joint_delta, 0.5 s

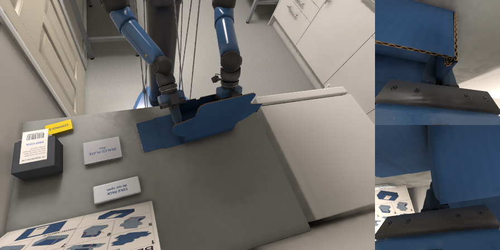R joints -23 -14 94 -29 -29 36, 499 -94 61, 82 9 -56, -11 99 0, 2. L joints -16 -7 96 -9 -62 22, 485 129 34, 48 0 -88, -5 100 -3, 13. Torso joints 839. Base. Camera 886 -272 756, -46 26 -85, 30 95 12

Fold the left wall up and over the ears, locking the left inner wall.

R504506486507500494498 L488510485477491517487 T499 B500500500
